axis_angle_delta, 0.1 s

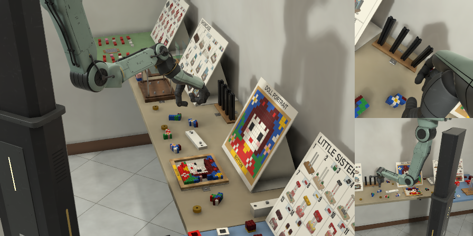R 608 -109 84, 0 -2 -100, 65 -76 2, 20, tips 22 29 129, 23 84 130, 8 52 90, -13 49 79. Base. Camera -1015 -1132 940, 75 51 -43, 54 -84 -5

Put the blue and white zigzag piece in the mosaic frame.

position: 0.2 0.1 -3.1; rotation: 0.47 -0.88 -0.11 0.6; gripper: 1.9; thumb: 0.0 0.0 0.0; index: 0.0 -0.1 0.0; middle: -0.1 0.0 0.0; ring: 0.0 -0.1 -0.1
base: 0.0 0.0 0.0
